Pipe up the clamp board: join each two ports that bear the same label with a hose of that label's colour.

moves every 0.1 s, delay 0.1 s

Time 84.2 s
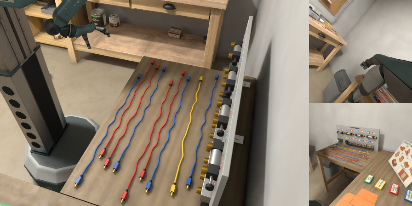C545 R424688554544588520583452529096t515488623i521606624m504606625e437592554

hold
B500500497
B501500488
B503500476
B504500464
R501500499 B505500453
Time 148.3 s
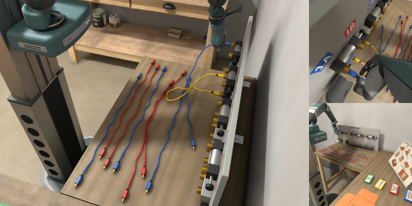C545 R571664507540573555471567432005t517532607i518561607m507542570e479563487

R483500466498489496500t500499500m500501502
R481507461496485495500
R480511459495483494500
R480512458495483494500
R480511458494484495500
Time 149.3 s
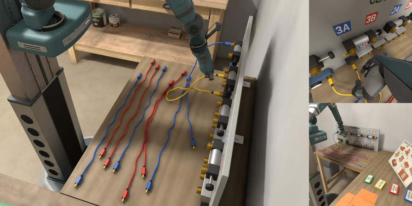C545 R550670467524578558521554418013t517527607i517567608m507544574e472547466

R480511459490485496500
R480511459489485497500
R480511459489485498500
R480511460488486498500
R480511460488486498500
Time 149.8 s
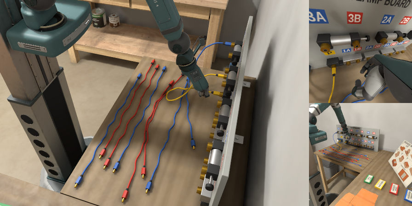C545 R539676445514587547548536420013t517527607i517567608m507544574e470547455

R481511462488486499500
R482510465487486499500
R485510470487486499500
R489509475488486500500
R492508481488485501500
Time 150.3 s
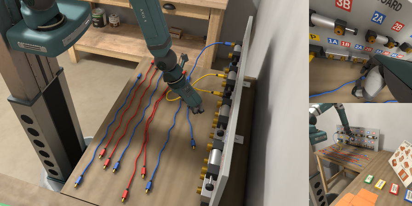C545 R529682426506596528569517429013t517527607i517567608m507544574e468549444

R495508486488485501500
R497508491489485501500
R499507494489485501500
R501507496489485500500
R501507497489485500500
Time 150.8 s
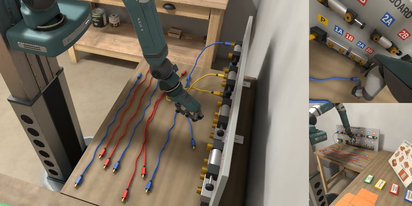C545 R527687418499600508586505449013t517527607i517567608m507544574e468553441

R501507498489485501500
R502507498489485501500
R501507498489486501500
R501507498488486501500
R501507498488486501500
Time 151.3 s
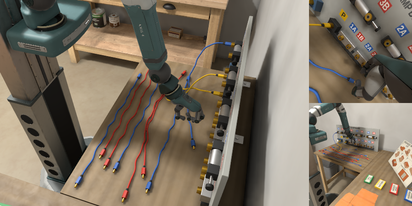C545 R527691416498599486597498474013t517527607i517567608m507544574e470557441

R501508498488486501500
R500508498488486502500
R501508497488486502500
R503512497488487501500
R505516496489489501500
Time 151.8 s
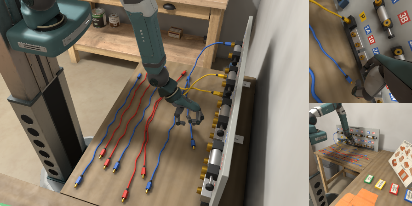C545 R528695414502593464600498501013t517527607i517567608m507544574e472561441

R509520496494493501500
R511521496
R508514497
R503504499500500499500
hold
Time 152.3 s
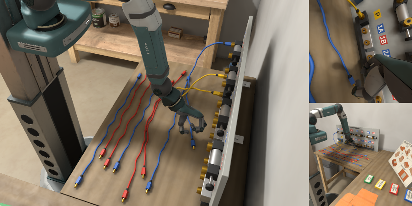C545 R532704411505589455599501512013t517527607i517567608m507544574e476572440

hold
hold
hold
R499510500
R499519501
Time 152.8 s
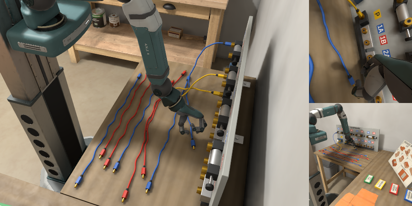C545 R532704412506589455599500512013t517527607i517567608m507544574e476572440

R501522500
R503519499
R503517499
R503514499
R502508500
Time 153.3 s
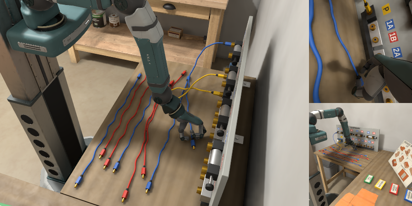C545 R533714411506589455599500512013t517527607i517567608m507544574e477581439

hold
hold
Rt501505500i501495500
hold
hold
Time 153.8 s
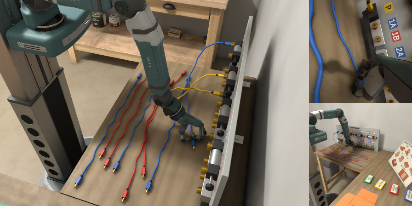C545 R534715411506589455599499512009t517529607i518564607m507544574e478583439

Ri500496501
Rt500502500i500496501
Rt500502500i500496501
Rt500503500i501495500
Rt500503500i500495500
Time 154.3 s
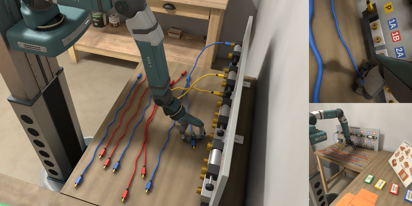C545 R534715411506589455599499512002t517534606i518558608m507544574e478583439

Rt500503500i500495500
Rt501503498i501497498m500500499
Rt502513492i503488492m500500497
Rt503521486i505480486
Rt503523484i505479484m500500497
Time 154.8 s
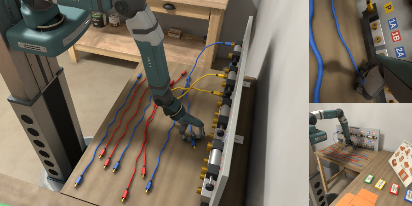C545 R534715411506589455599500512000t518536605i519555607m507544573e478583439

Rt503522485i505479485m500500497
Rt503522486m500500497
Rm500500497
Rm500500497
R498500500
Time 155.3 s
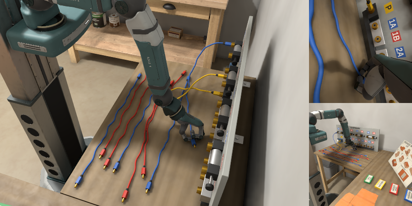C545 R534715411506589455599499512000t518538605i519554607m507544568e478583439

R494492502t503522485i505479484m500500497
R490482505500499501500
R489474512499497502500t503519488i504481487m500500497
R490471518498494503500t502515491i503484490m500500497
R499475520496490506500t501512494i502488493
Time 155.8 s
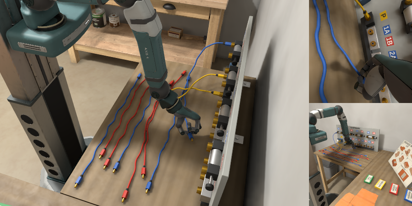C545 R530707415506589455599502515000t518538605i519554607m507544564e477575440

R509481519495487508500t502514492i503486491m500501498
R514484519495486510500
R515484519495486510500t501511495i501489494
R515483519495485510500t502512494i503488493
R515484519495485509500t502511495i502489494m500500501
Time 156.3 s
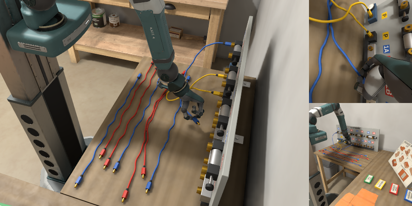C545 R535697425504585448590519538000t518537606i520554608m507545562e476564448

R515485520496485509500t501511494
R515484520496485509500
R514486519496485509500
R512488519496485509500
R510491518496485509500
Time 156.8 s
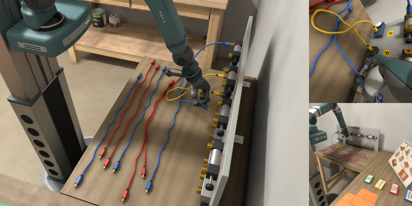C545 R543689435506581442572537559000t517537606i519554608m507545562e477559456

R508495519496485508500
R504499518496485508500
R502503518496484509500
R498508517497484509500
R494514517497485508500
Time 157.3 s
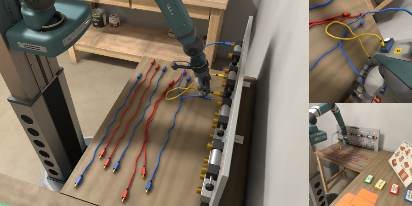C545 R546688444511578438545552573000t517537606i519554608m507545562e478560461

R493522514497486507500
R495528510498487507500
R505525503
R515516497
R512507496500500500500
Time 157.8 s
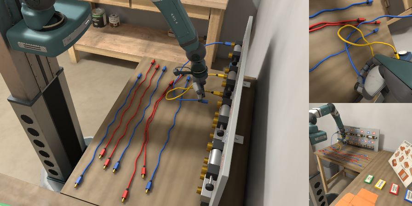C545 R546699449514577438524558578000t517537606i519554608m507545562e482569465

R504502499
hold
hold
hold
R504499498
